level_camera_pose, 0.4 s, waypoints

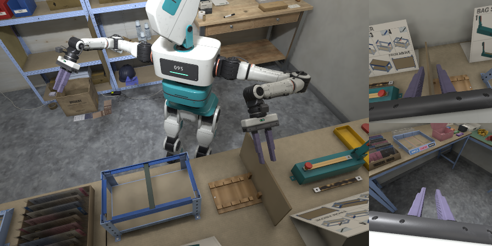R -705 728 903, -44 64 -63, -82 0 57, 28. L 291 725 441, 18 65 -74, -97 0 -24, 35. Base. Camera 1835, -3 75 66, 100 4 0
R324682476456564437418500557028 L573681360518565426403500476035 B500500500

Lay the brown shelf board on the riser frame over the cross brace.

L575681360518565426403500476035
